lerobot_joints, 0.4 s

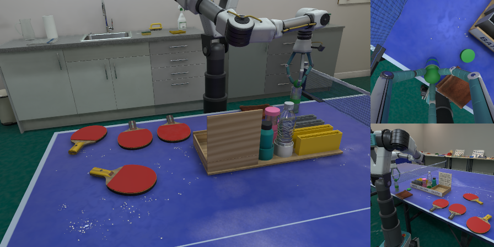R joints 65 0 -80 83 -116 95 4, 406 187 153, 0 0 -100, -25 -97 0, 30, tips 0 -22 198, 18 11 199, -19 11 199. Torso joints 452. Base. Camera 1212 -918 576, -78 45 -44, 52 85 -4
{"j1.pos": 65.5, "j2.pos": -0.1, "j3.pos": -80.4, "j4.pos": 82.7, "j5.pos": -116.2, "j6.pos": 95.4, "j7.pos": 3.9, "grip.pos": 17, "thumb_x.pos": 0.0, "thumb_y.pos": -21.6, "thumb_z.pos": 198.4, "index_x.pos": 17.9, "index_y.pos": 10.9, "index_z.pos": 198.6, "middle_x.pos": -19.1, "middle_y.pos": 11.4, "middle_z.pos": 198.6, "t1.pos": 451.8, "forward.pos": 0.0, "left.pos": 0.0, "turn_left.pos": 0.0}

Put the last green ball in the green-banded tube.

{"j1.pos": 64.7, "j2.pos": -0.1, "j3.pos": -81.1, "j4.pos": 82.0, "j5.pos": -117.0, "j6.pos": 94.3, "j7.pos": 3.5, "grip.pos": 19, "thumb_x.pos": 0.0, "thumb_y.pos": -23.6, "thumb_z.pos": 198.4, "index_x.pos": 18.7, "index_y.pos": 12.1, "index_z.pos": 198.7, "middle_x.pos": -21.9, "middle_y.pos": 11.7, "middle_z.pos": 198.8, "t1.pos": 451.8, "forward.pos": 0.0, "left.pos": 0.1, "turn_left.pos": 0.0}
